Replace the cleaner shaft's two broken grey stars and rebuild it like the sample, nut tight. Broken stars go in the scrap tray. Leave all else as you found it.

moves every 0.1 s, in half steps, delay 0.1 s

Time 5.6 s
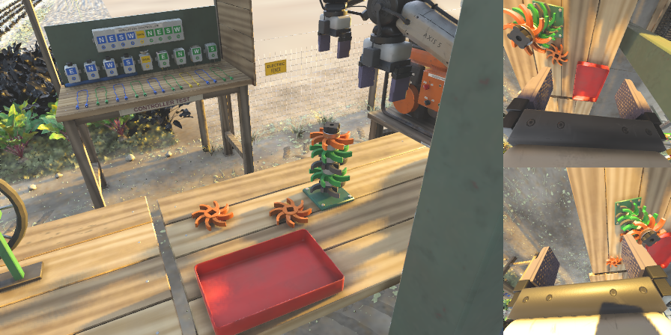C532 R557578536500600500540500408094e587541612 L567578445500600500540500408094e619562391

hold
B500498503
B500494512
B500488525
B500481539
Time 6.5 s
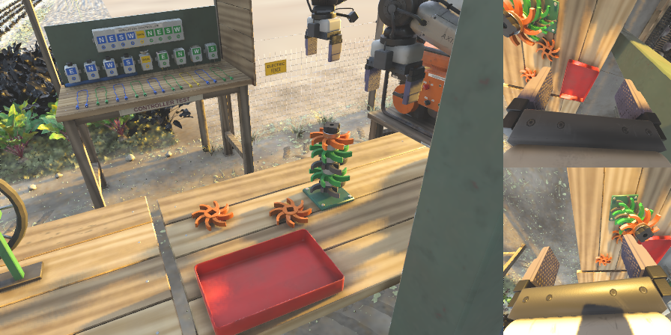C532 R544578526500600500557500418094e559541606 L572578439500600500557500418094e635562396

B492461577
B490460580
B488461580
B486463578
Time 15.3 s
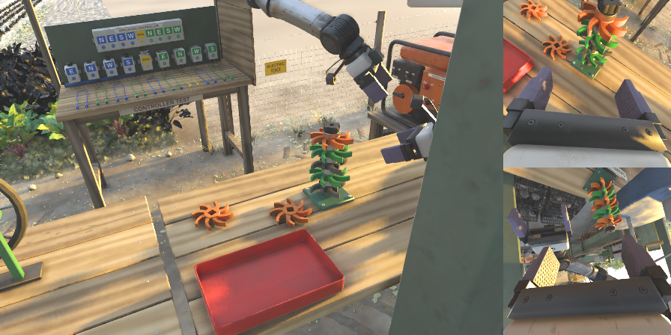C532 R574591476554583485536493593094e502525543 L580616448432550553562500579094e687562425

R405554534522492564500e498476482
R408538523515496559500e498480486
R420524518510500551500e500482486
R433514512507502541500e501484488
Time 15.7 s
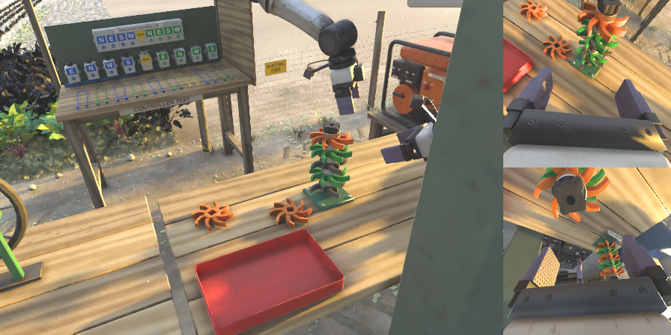C532 R557600481519598497535496593094e501522541 L580616448432550553562500579094e687562425

R453506508506500530500
R472502503504500518500
hold
R498500500
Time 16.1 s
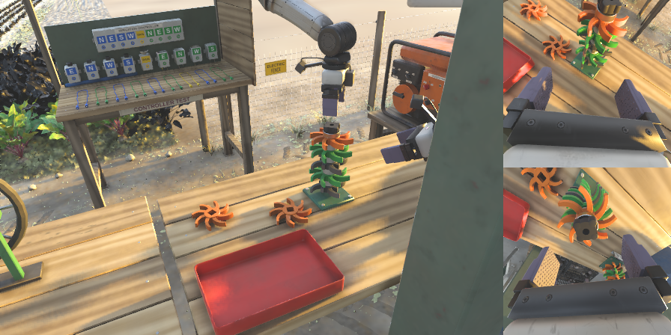C532 R548601483500600500536500593094e501520539 L580616448432550553562500579094e687562425

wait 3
L500498500
Re500502500 Le502500496
Re498504502 Le501502494
R500498500e498506504 Le501506492
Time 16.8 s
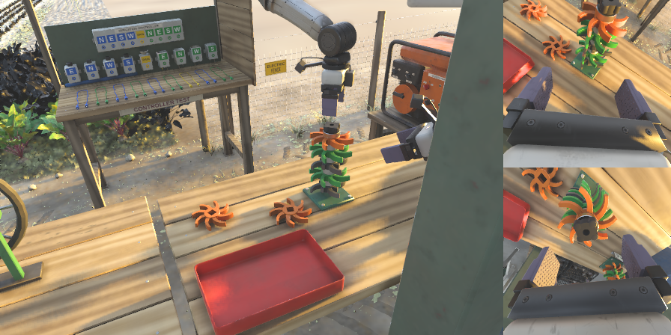C532 R548601483500600500536500593094e501520539 L580615448432550553562500579094e687562424

Re498508504 Le503506492
Re498510504 Le503506492
Re498512504 Le503506490
Re499514506 Le503508490
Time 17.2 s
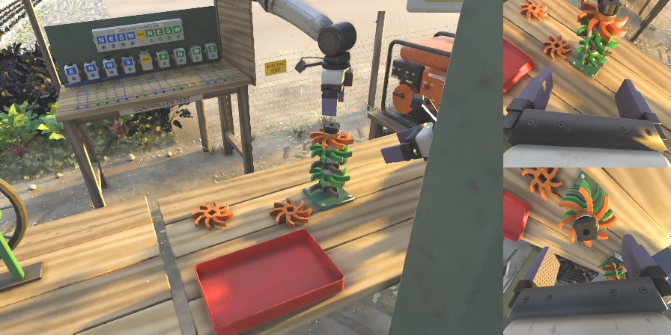C532 R548601483500600500536500593094e501521540 L579615448432550553562500579094e688563423

Re499516506 L500500500e503510488
Re499516506 Le503508488
Re499518506 Le502510486
Re499518508 Le502510486
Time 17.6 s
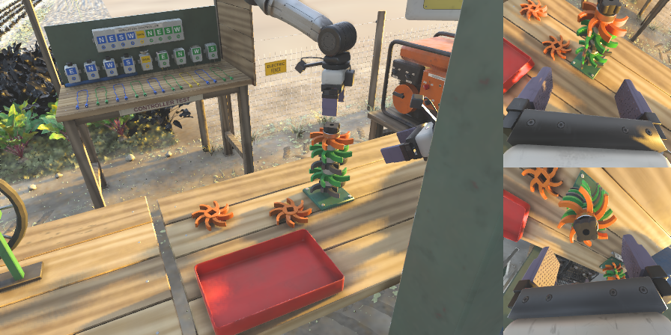C532 R548601483500600500536500593094e500525542 L580615448432550553562500579094e688566420

Re499522508 Le502512486
Re499522508 Le504512485
Re499524508 Le504512485
Re499524508 Le502512486
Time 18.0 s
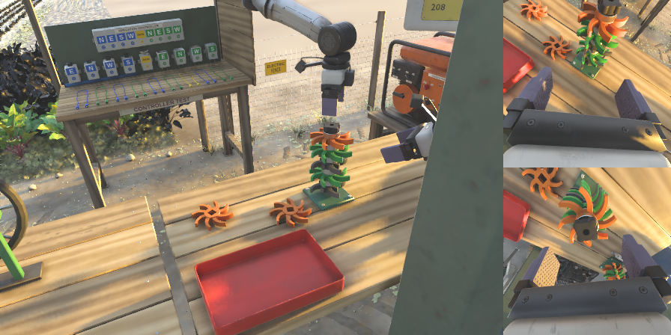C532 R548601483500600500536500593094e500529543 L579615448432550553562500579094e689567417

Re499524508 Le502512486
Re499526508 Le502514486
Re499526508 L500498500e503514488
Re499526506 Le503512488
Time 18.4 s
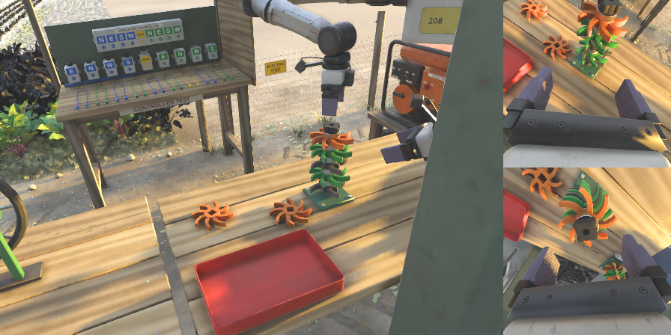C532 R548601483500600500536500593094e500534545 L579615448432550553562500579094e689570414

Re501526506 Le503512488
Re501528506 Le503514490
Re501526506 Le501514492
Re501524506 Le501512492
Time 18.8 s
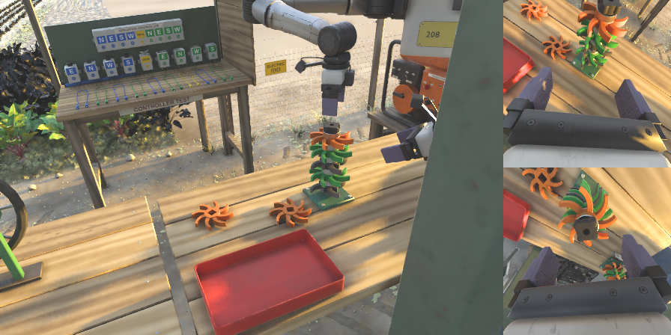C532 R548601483500600500536500593094e500540547 L580615448432550553562500579094e690573412

Re500524504 Le501514492
Re500524504 Le501514492
Re500526504 Le501514492
Re500528504 Le501514492
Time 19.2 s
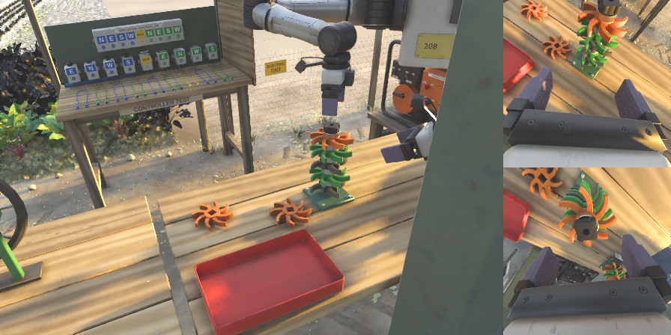C532 R548601483500600500536500593094e500545548 L580615448432550553562500579094e690575410

Re502528504 Le501516494
Re502528504 L500500500e501516494
Re502528502 Le501516494
Re502528502 Le502516496
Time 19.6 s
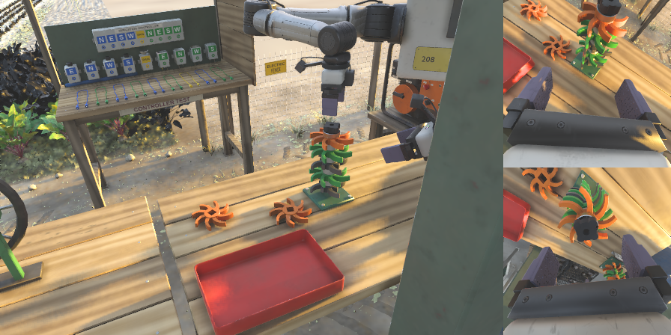C532 R548601483500600500536500593094e500550549 L580615448432550553562500579094e690578409

Re502526502 Le502516496
Re502526502 Le502516496
Re502528502 Le502516496
Re502524500 Le502514498
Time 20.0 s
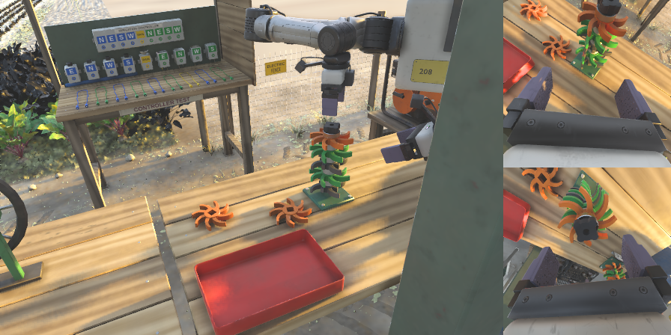C532 R548601483500600500536500593094e501556549 L580615448432550553562500579094e691582408

Re502520500 Le500514498
Re502516500 Le500512498
Re502518500 Le500512500
Re502514500 L500500500e500508500
